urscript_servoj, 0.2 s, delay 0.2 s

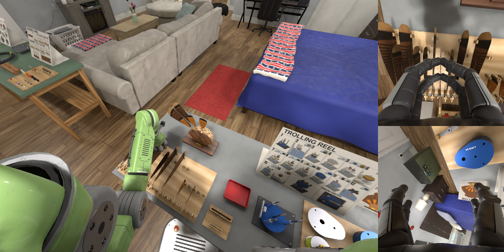R joints 80 -4 57 74 147 105 14, 180 -760 276, 11 -63 -77, 63 64 -44, 126, tips 18 -74 147, 18 74 147, -18 74 147, -18 -74 147. L joints 9 -32 78 61 135 129 -160, 452 254 125, 7 0 -100, -26 -97 -1, 0, tips 19 4 146, 18 -6 146, -18 -6 146, -18 5 145. Torso joints 827. Base. Head 12 52. Camera 105 14 811, 60 13 -79, 21 -98 0
servoj([1.3979, -0.0783, 0.9968, 1.2923, 2.5686, 1.8289, 0.2469]) # right
rq_move(0) # right
set_thumb([0.018, -0.074, 0.147]) # right
set_index([0.018, 0.074, 0.147]) # right
set_middle([-0.018, 0.074, 0.147]) # right
set_ring([-0.018, -0.074, 0.147]) # right
servoj([0.1646, -0.5605, 1.3550, 1.0672, 2.3527, 2.2462, -2.7955]) # left
rq_move(255) # left
set_thumb([0.019, 0.004, 0.146]) # left
set_index([0.018, -0.006, 0.146]) # left
set_middle([-0.018, -0.006, 0.146]) # left
set_ring([-0.018, 0.005, 0.145]) # left
set_torso([0.827])
set_base([0.000, 0.000, 0.0000])
set_head([0.2084, 0.9064])

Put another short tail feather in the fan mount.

servoj([0.1309, -0.5617, 1.4564, 1.1325, 2.2196, 2.3439, -2.6195]) # left
set_thumb([0.019, -0.027, 0.122]) # left
set_index([0.018, 0.038, 0.109]) # left
set_middle([-0.018, 0.037, 0.110]) # left
set_ring([-0.018, -0.036, 0.110]) # left
set_base([0.000, 0.000, -0.0001])
set_head([0.2069, 0.9063])
